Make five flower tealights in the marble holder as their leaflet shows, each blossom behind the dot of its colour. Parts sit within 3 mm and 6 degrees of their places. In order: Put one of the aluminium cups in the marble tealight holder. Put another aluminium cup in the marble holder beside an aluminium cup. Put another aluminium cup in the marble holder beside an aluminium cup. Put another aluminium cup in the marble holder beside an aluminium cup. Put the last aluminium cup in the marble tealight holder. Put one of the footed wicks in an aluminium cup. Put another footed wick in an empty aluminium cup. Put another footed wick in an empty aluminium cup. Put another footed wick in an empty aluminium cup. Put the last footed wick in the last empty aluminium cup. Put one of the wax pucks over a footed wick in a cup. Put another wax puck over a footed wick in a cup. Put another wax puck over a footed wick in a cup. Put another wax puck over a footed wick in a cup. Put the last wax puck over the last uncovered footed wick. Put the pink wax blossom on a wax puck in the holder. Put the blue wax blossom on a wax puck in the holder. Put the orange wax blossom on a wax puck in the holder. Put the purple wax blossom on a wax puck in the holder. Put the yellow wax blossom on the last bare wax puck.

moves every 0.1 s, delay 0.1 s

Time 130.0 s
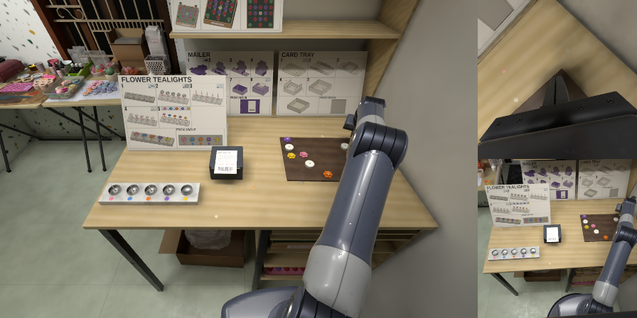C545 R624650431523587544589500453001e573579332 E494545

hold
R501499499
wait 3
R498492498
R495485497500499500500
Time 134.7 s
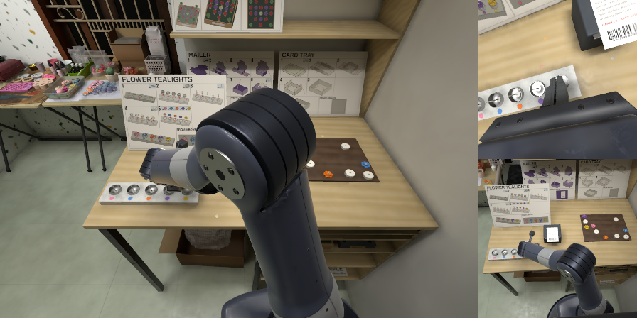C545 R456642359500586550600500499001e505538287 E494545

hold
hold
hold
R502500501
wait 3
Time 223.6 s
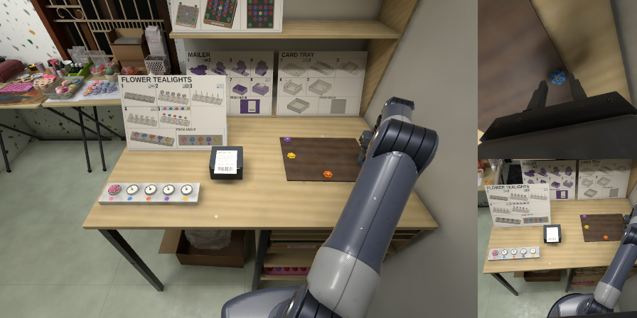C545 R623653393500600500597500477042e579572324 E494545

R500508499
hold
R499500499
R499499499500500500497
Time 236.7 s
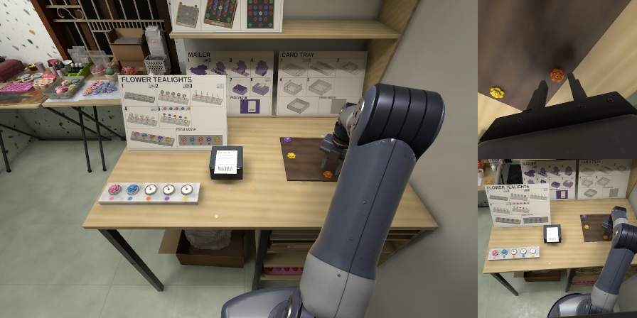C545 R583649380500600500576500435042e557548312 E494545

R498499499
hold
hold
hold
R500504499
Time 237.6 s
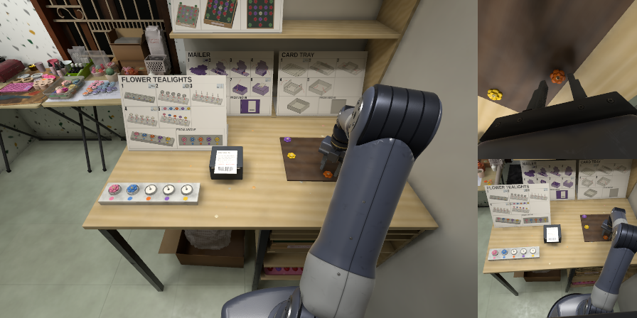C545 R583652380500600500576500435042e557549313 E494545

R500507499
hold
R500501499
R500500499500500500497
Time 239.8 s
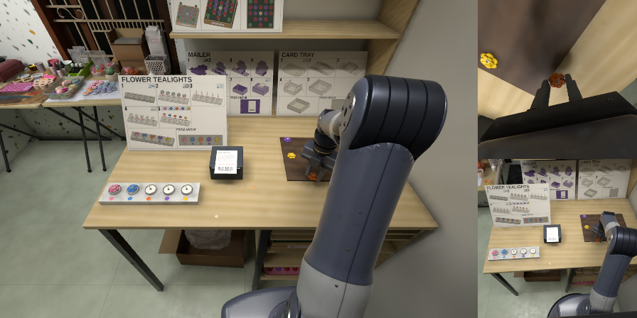C545 R563649370501600500577499437032e548541305 E494545

R451495476500498501500
R451495477
R451495479500498501500
R450496481
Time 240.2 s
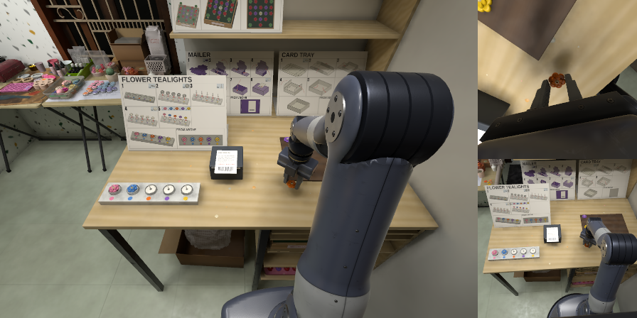C545 R542647360500600500579500439032e539535296 E494545

R449496483500498500500
R448495485
R449495487500499501500
R448495489499498501500
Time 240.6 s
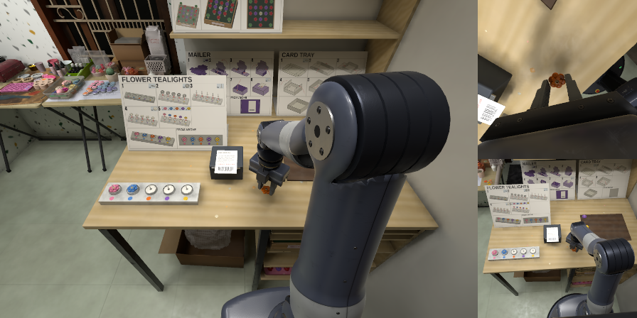C545 R520645353501600501581500441032e532533289 E494545

R447495491499498501500
R447496494500498501500
R446496497500498501500
R446495498
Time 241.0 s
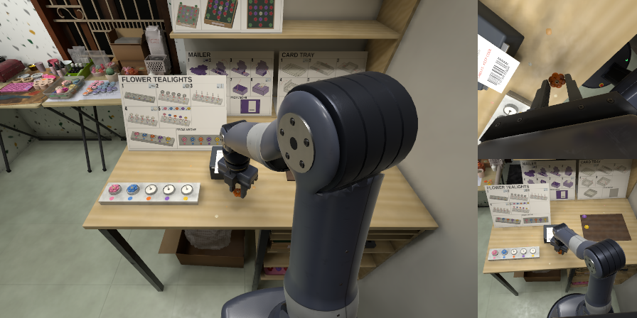C545 R496643349501600500582500443032e525533287 E494545

R447495501500498501500
R447496504
R447496507500499501500
R446495508500498501500
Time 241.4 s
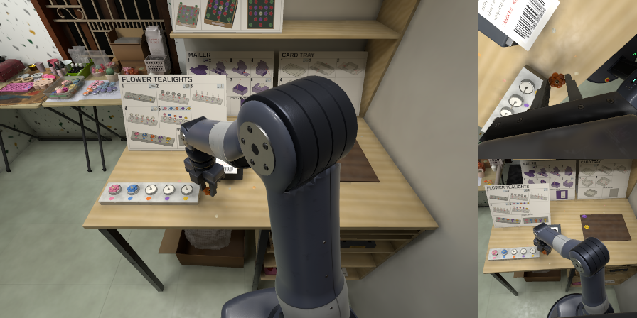C545 R473641349501600500584500445032e515536291 E494545

R448495509
R448496511500498501500
R449496511
R450496510500498500500
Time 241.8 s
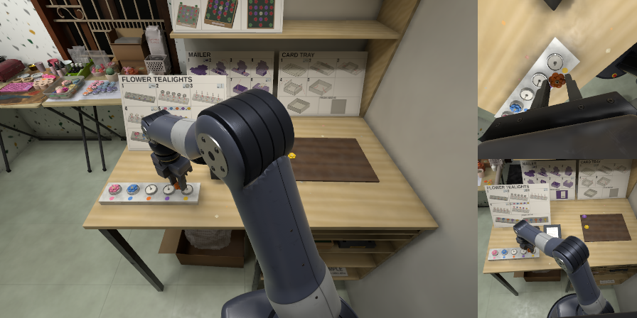C545 R449640354500600500585500447032e503543297 E494545

R452496510
R455498509500499501500
R469501506500499501500
R482504504
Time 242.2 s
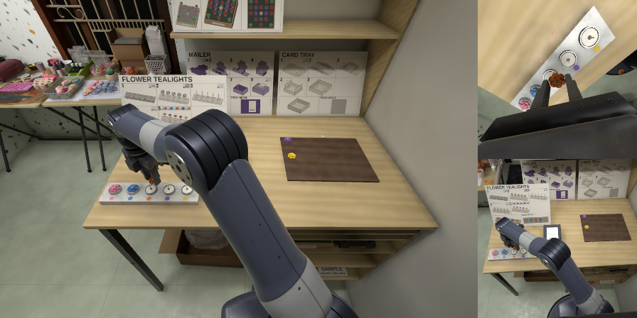C545 R429639358501600499586499449032e490554303 E494545

R492502502
hold
hold
hold
hold
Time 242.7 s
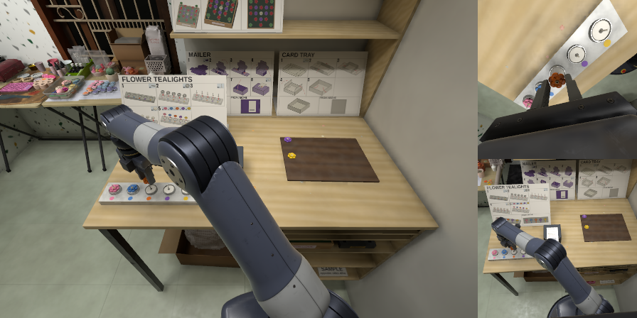C545 R425640358500600500586500450032e486558305 E494545

hold
R502499499
R503499499
hold
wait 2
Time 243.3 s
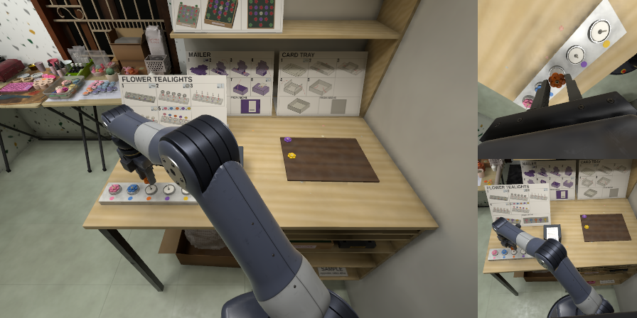C545 R426640358500600500586500450032e487557305 E494545

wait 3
R499502498
R498504497500501500500
R498505497
R499506498
R500509498
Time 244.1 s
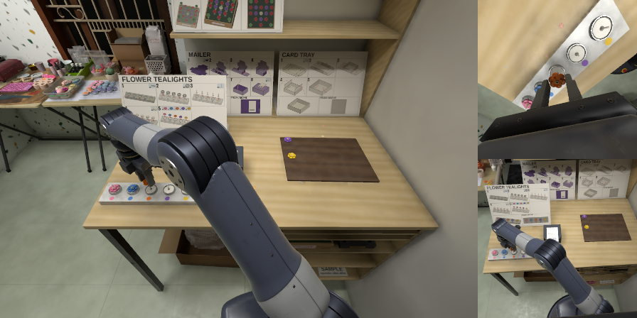C545 R425641358500600500586499449032e486558305 E494545

R501511499
R501512499
R501512500
R501510500
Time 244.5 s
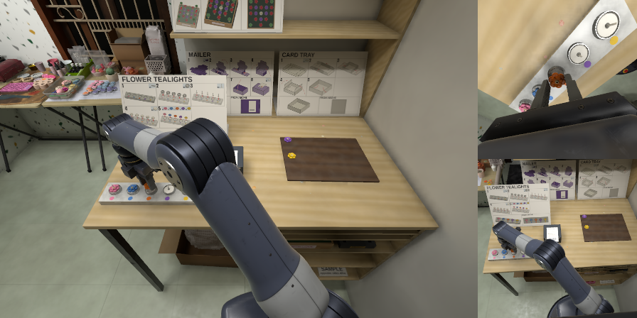C545 R425646357500600499586499449032e485559305 E494545

R501506499
R501503499
R501501499501500500510
hold
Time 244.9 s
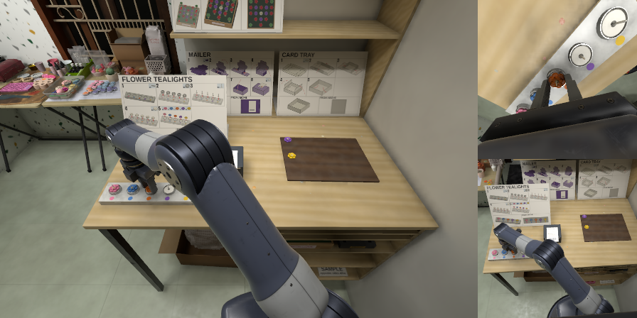C545 R425650357500600500586499449032e484560306 E494545

hold
hold
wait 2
R501492500
R501483500
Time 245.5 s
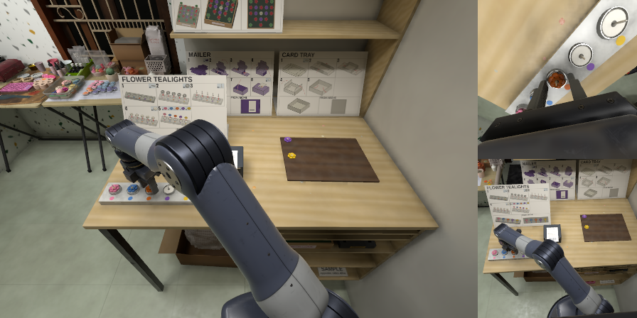C545 R425650357500600500586500449042e484560306 E494545

R504469502
R509460504500499500500
R518462508501498500500
R526470514501498500500
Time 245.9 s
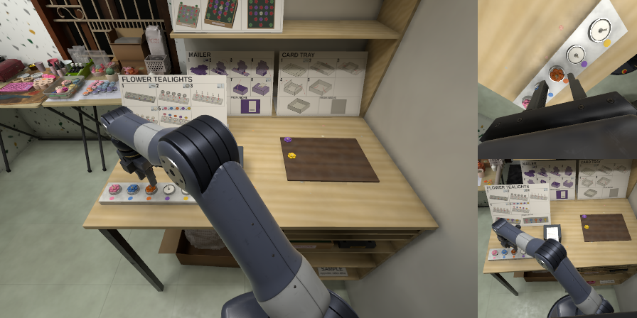C545 R426638358500600500586500449042e487556304 E494545

R536483519501498499500
R544494524501498499500
R546499525502497499500
R547499525502497499500
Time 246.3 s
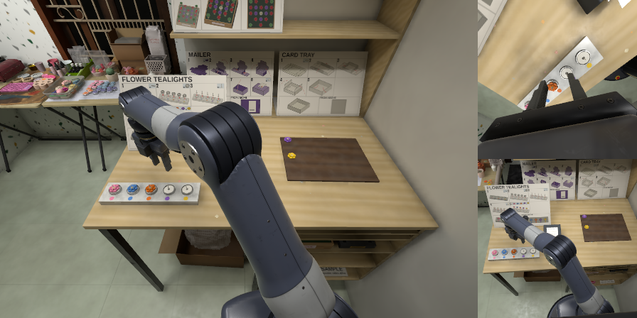C545 R441630367501600502588500452042e496551305 E494545

R547499525502498499500
R548499526502498499500
R547500525501497499500
R547500525501497499500
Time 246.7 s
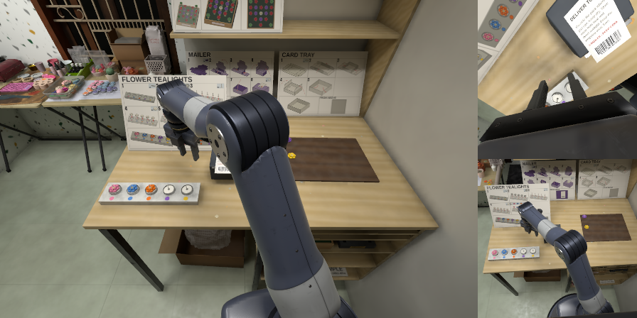C545 R461630378502600505590501456042e505548308 E494545

R547500525502498499500
R548499525502498499500
R547499525502497499500
R547500526502497499500
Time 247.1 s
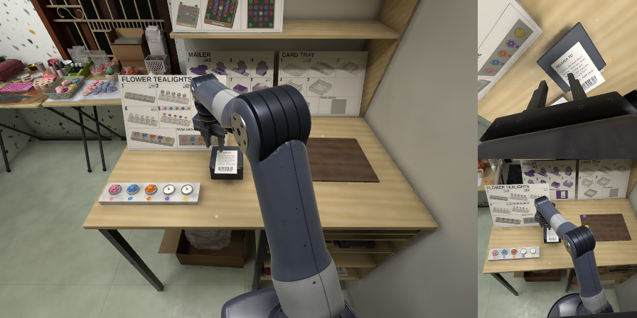C545 R481630390503600507591500459042e513548312 E494545

R547500526502497499500
R547500525
R547499525502498500500
R546499525502497499500
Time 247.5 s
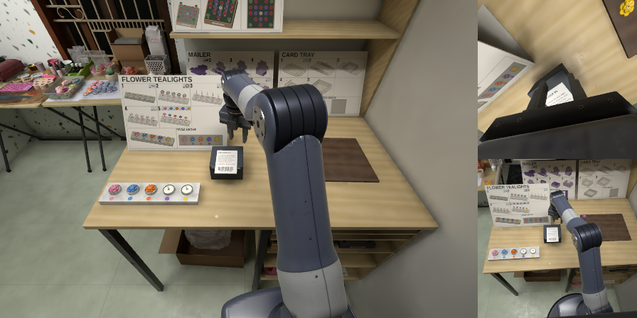C545 R502631402503600509593501463042e521550317 E494545

R547499525502497499500
R547500525502498499500
R547500525502498499500
R547500525502497499500
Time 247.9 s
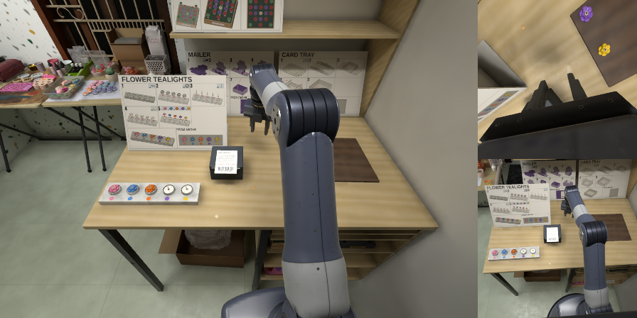C545 R522631413503599512594501467042e529555324 E494545

R546500525501497499500
R546501525502498499500
R541508522502498499500
R535517518502498499500
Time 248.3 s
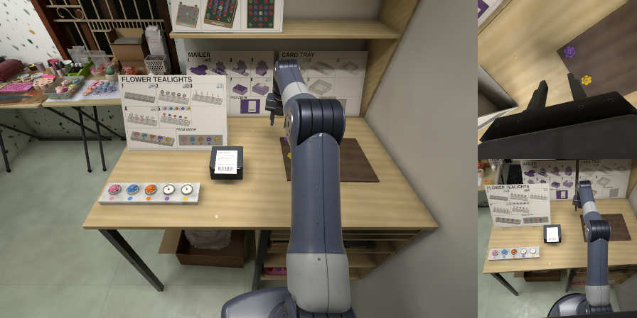C545 R542631425504599514596500471042e538565332 E494545

R524529513502498499500
R514536507502498499500
R505530503
R502520501
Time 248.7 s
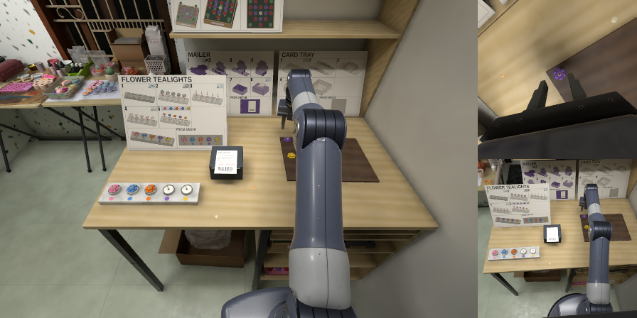C545 R553643431504599516597500474042e543573338 E494545

R501509499
hold
hold
hold
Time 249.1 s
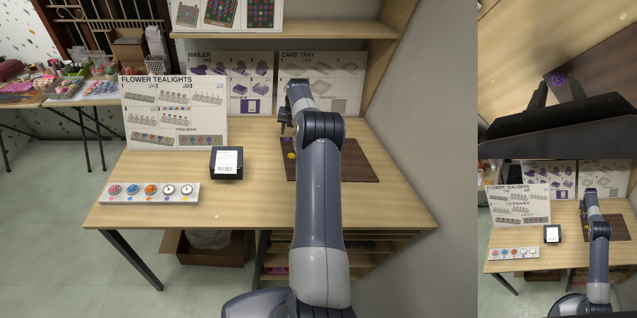C545 R554649431505598517597500474042e544575339 E494545

hold
hold
R499499500
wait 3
R500503498
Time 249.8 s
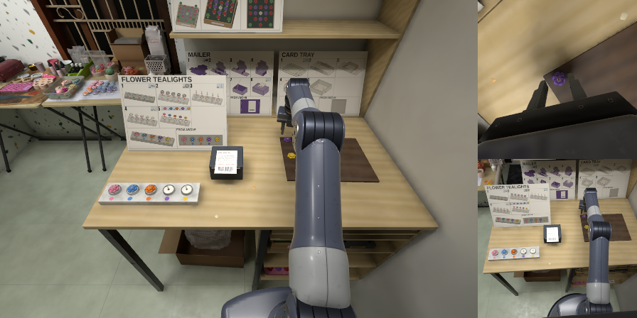C545 R553649432505598517597500474042e543575339 E494545

R500508498
R500511499
R500512499
R500510499
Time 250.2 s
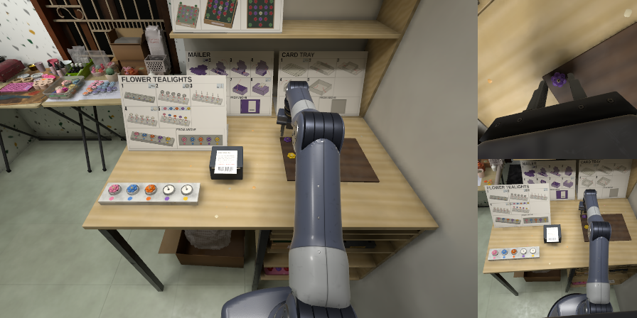C545 R553652431505598517597500474042e543576339 E494545

R500506499
R500503499
hold
hold
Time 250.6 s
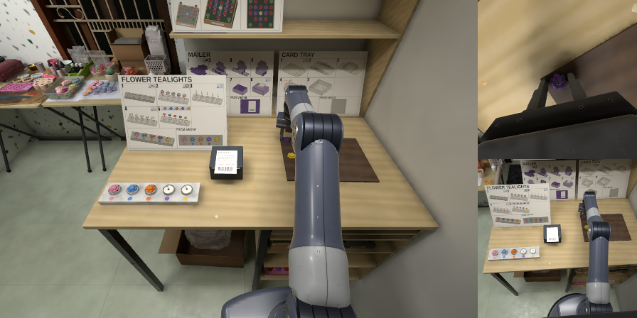C545 R553655431505598517597500474042e543577340 E494545

R500499500500499500497
hold
R500499499500500500497
hold
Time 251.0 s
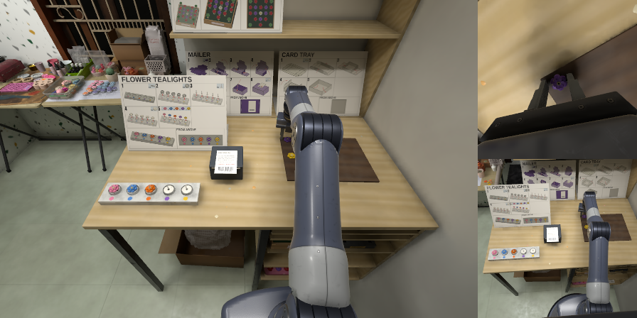C545 R553655431505598517597500475039e544577340 E494545

R500499499500500500497
hold
R500500499500500500497
hold
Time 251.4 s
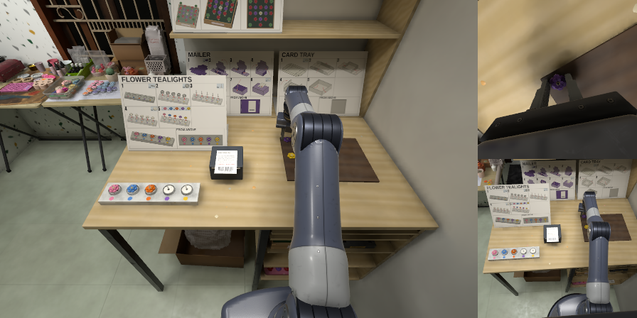C545 R553655431505599517597500475033e543577340 E494545

R500499499500500500497
hold
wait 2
R501492499
R500483499
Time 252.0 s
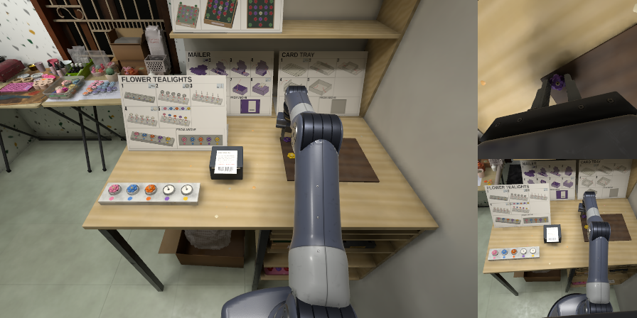C545 R553655431505599516597500475030e543577340 E494545

R497469497500501500500
R492459494
R483460489500502500500
R474468483500503500500
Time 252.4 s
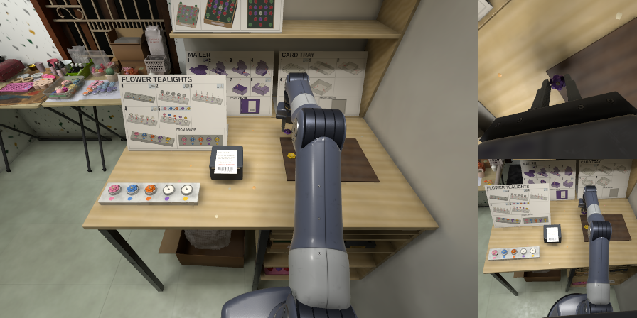C545 R551641430505598517596500474030e542572337 E494545

R465481476500503500500
R459491472500503500500
R455496471500503500500
R454496471500502501500
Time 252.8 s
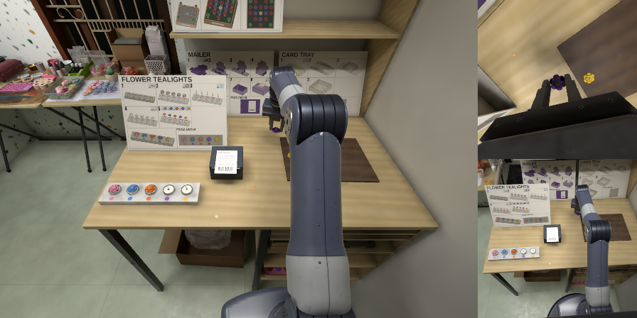C545 R534634419506598517595500469030e535559328 E494545

R455496471500502501500
R456496470500503500500
R455496470500503500500
R455496471500503501500
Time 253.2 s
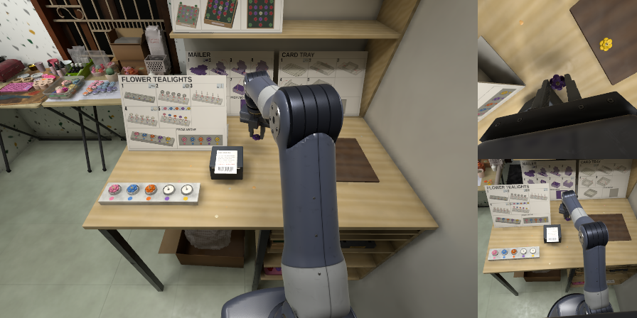C545 R514633406506598517594500465030e527550319 E494545

R456496471500503500500
R456496470500503500500
R456496470499503501500
R456496471499503501500
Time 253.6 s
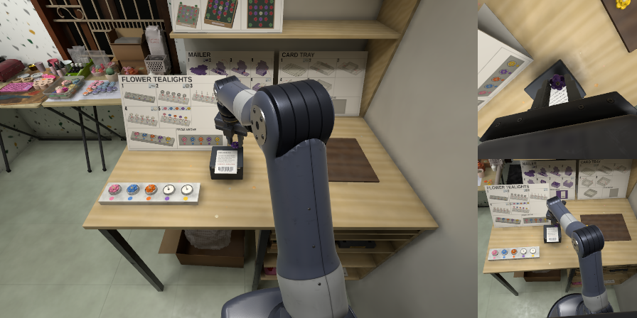C545 R495631394507598517592500461030e519545310 E494545

R455497471500502500500
R456497471500502500500
R455496470500503501500
R455496470500503501500
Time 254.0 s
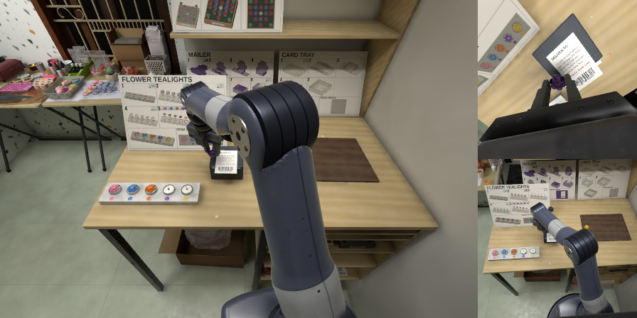C545 R475630381508598516590500457030e512543304 E494545

R455496470500503500500
R456497471499503500500
R456498471499503501500
R459502472500502501500
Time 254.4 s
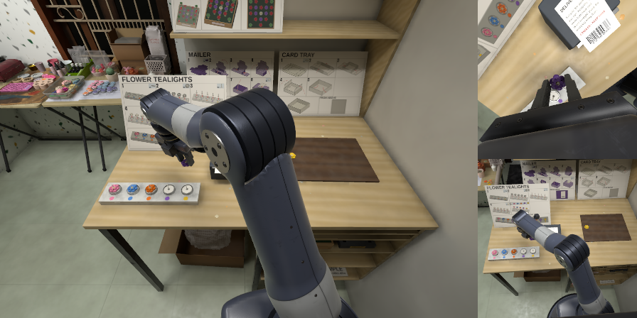C545 R455629368509598515588499453030e503544299 E494545

R467512478500502500500
R477522484500502500500
R487523491
R496517496500501501500
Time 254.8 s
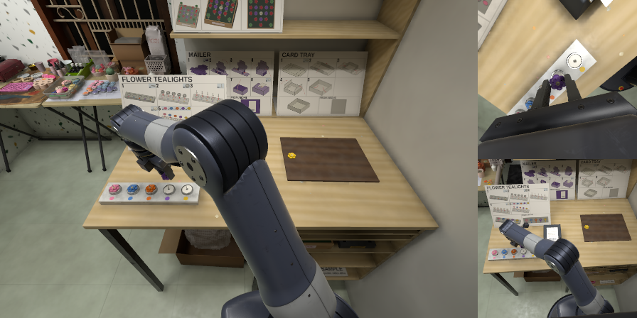C545 R442636359510598515587499450030e495547297 E494545

R500509499
hold
hold
hold
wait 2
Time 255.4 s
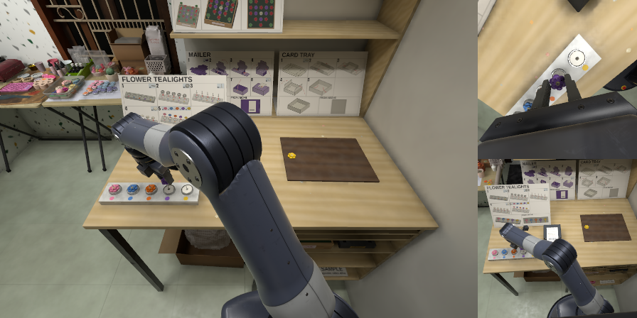C545 R441639359509598515586500449030e494548298 E494545

R502499500
hold
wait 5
R501502499
R500504498
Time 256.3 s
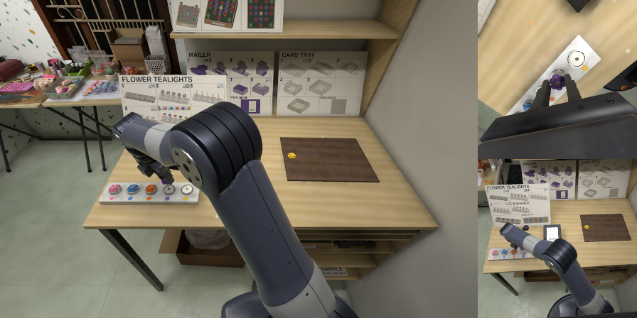C545 R441639359509598515586500449030e494548298 E494545

R500506498
R500507499
R500509500
R501511499
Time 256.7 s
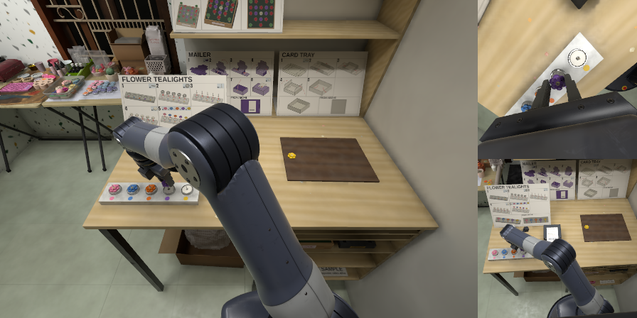C545 R441643359509598515586500449030e493549299 E494545

R501512499
R501511500
R501509500
R501507499
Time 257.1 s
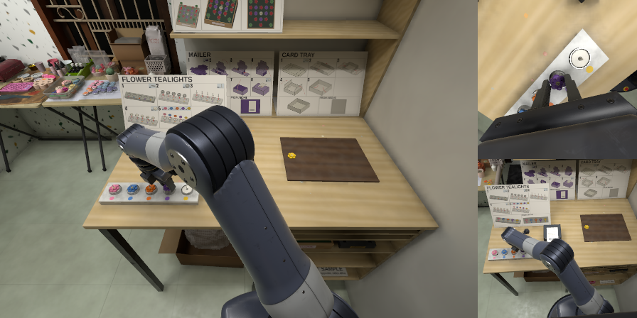C545 R441648359509598515586500449030e492550300 E494545

hold
R501501500500499500512
hold
hold
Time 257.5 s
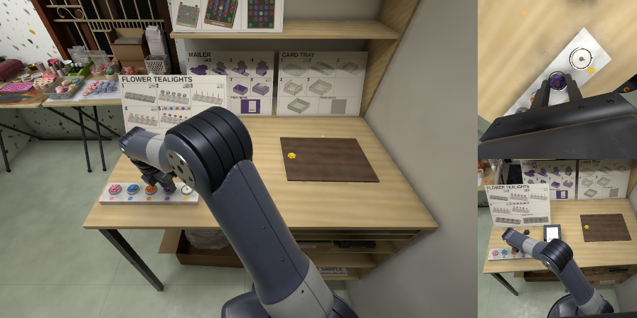C545 R441650359509598515587500450037e491551300 E494545

hold
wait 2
R501492499
R502483499
R504470500
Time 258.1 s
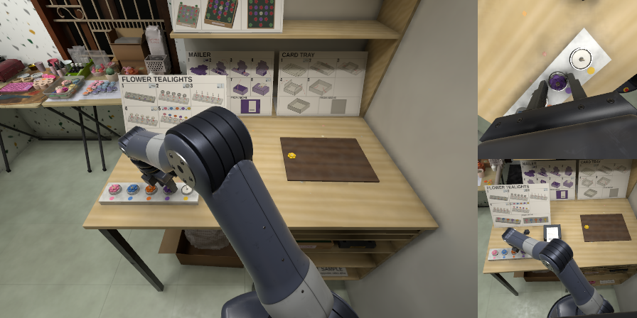C545 R441649359509598515587500450042e491551300 E494545

R508461503499500501500
R517462507
R527470510499499500500
R537483514498499500500
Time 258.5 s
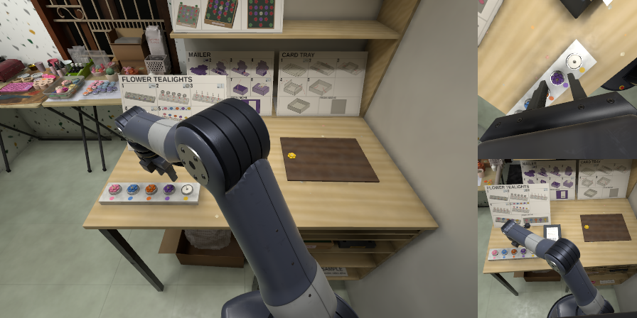C545 R445634360508599514587500450042e497546297 E494545

R545494517498499501500
R549500519498499501500
R550500519498499501500
R548500518
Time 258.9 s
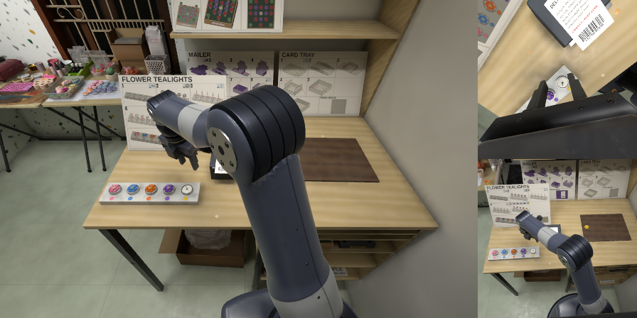C545 R463630368506599512588500452042e507542298 E494545

R548500519499499501500
R549500519
R549500519498499500500
R549500518498499500500
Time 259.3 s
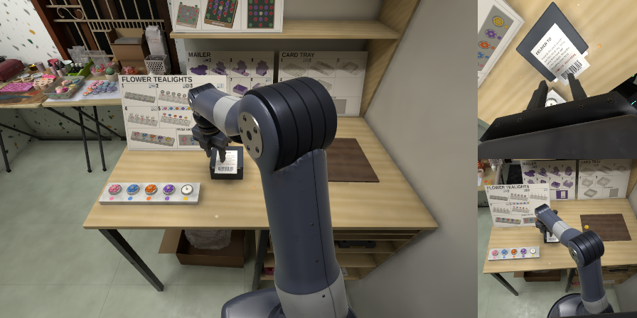C545 R483630376505599510588500453042e516540301 E494545

R549501519499499500500
R549500519499499501500
R549500519498499501500
R548500518
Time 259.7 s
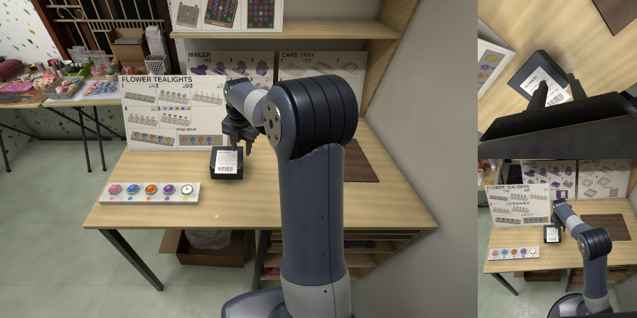C545 R505631385503600507589500455042e524541305 E494545

R549501519499499500500
R549500518498499500500
R548500518498499500500
R548500519499499501500
